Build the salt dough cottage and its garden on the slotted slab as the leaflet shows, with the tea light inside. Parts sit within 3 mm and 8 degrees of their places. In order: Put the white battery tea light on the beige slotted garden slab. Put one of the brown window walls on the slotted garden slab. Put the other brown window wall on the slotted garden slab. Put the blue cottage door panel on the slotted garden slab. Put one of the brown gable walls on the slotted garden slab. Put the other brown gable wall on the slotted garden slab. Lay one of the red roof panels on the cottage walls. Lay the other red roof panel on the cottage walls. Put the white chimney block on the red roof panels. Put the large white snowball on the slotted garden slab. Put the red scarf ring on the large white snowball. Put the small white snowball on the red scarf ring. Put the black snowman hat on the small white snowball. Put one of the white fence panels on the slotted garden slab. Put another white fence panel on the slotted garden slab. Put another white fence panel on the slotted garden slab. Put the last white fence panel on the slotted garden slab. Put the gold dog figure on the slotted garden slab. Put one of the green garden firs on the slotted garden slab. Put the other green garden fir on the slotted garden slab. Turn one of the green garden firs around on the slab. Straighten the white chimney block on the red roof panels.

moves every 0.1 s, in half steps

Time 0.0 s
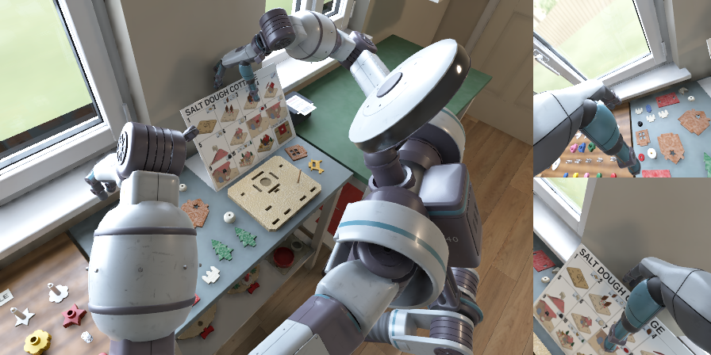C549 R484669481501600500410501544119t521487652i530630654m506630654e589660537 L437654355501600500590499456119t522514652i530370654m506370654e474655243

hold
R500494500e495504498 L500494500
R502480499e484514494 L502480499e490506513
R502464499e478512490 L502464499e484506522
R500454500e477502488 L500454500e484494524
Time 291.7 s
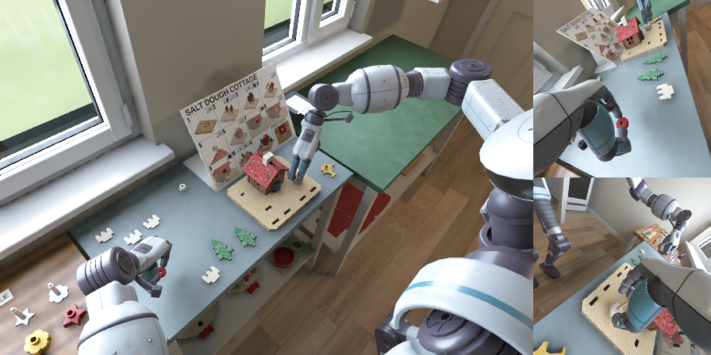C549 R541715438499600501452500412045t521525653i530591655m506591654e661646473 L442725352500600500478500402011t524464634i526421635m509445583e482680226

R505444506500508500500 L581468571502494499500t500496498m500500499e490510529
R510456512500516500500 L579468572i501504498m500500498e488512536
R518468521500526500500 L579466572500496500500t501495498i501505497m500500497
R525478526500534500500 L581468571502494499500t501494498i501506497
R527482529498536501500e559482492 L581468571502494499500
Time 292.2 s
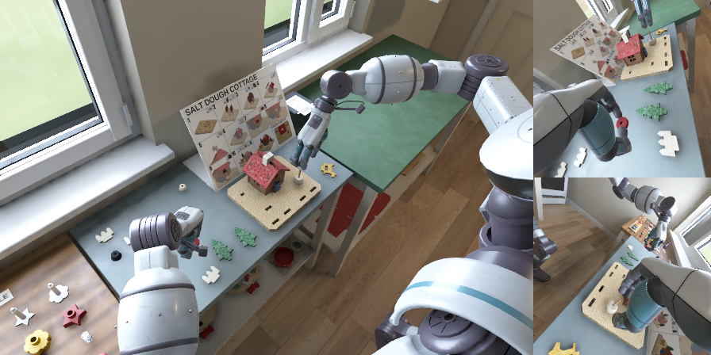C549 R545706443500600501435501424045t521525653i530591655m506591654e669641473 L463716370500600500483500401011t525464634i526421635m509445580e480684236

R527482529498536501500e560482491 L579468572502496499500m500499499
R527482529498536501500e559482489 L578468571502496499500
R528486526499536498500 L578468571502494499500
R526482528500536500500 L579466572
R526482528500538500500 L579468572500496500500
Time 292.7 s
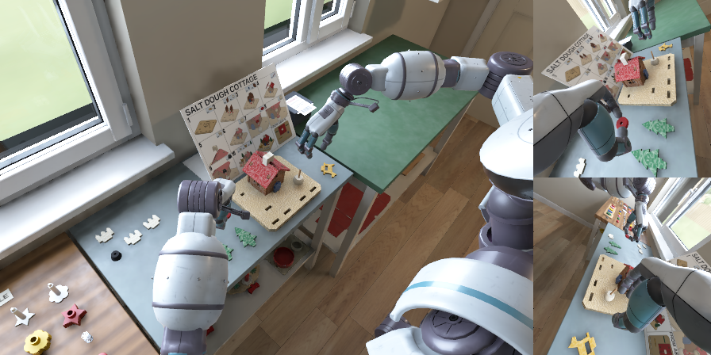C549 R552701450500600500414500449045t521525653i530591655m506591654e684637470 L483708389501600501487501401011t525464634i526421635m509444579e477691253

R527482529498538501500 L578468571500494500500
R527484529498536501500 L579466572500494500500i501505498
R529484528500536500500 L579466572502494499500i501506498
R526482528500536500500 L579468572
R526482528500536500500 L578474571500496500500t500495498i501505498
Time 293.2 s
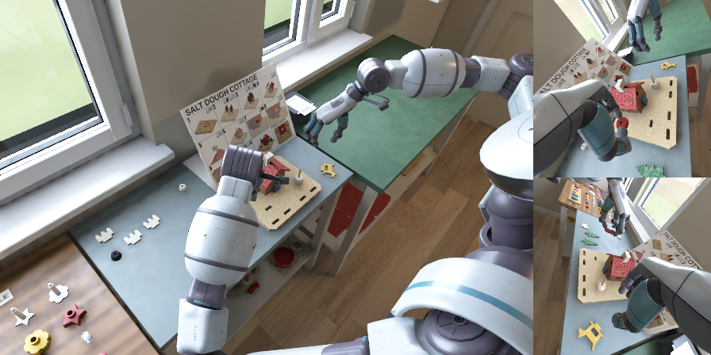C549 R559697457500600500402500480045t521525653i530591655m506591654e696635466 L504699407501600500492501400011t525464634i526421635m509444579e477695278

R525484526500534500500 L578478571500494500500
R520488520500526500500e529490488 L578486571500494500500t500497499i501503499
R513492512500518500500e515490493 L578496571501496502500m500501502
R505496506 L578510571501496502500m500501503
L576522569502496499500i500503498
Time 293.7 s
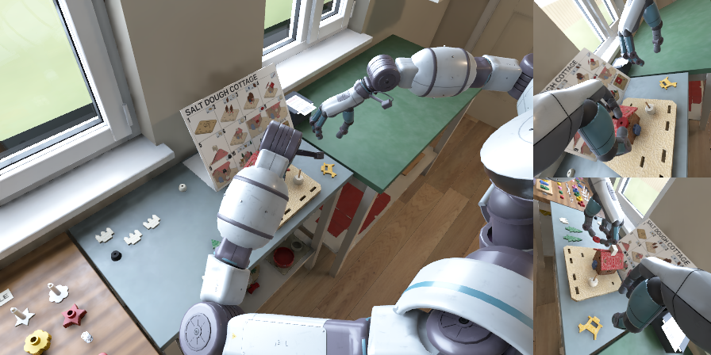C549 R563694461500600499400500498045t521525653i530591655m506591654e702633464 L522698423500600500496500400011t525464634i527421636m509445581e482698304

L575530570502494499500
L572540567500494500500i500504498
L562548555t500496498m500500499e535522551
L546550539501498502500t500495498i501505498m500500498e529522528
L522544520503498500500e518520506
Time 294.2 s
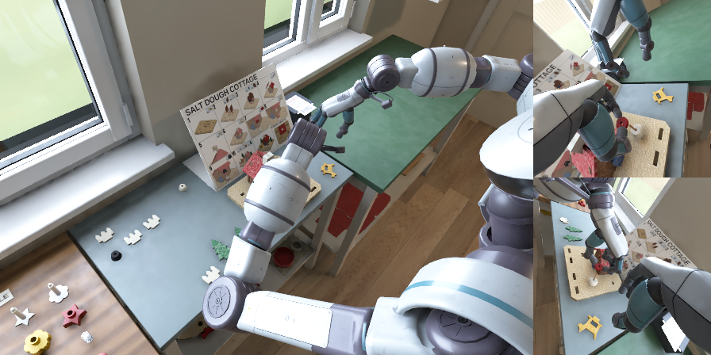C549 R563695461500600499400500498045t521525653i530591655m506591654e702633464 L540709439500600500500500400011t524464634i526421635m509445581e492704320

L508532506t500494498i501506498m500499498
L499518498
Lt500496498i501504498
Lt500497499i500503499m500500501
Lm500501502
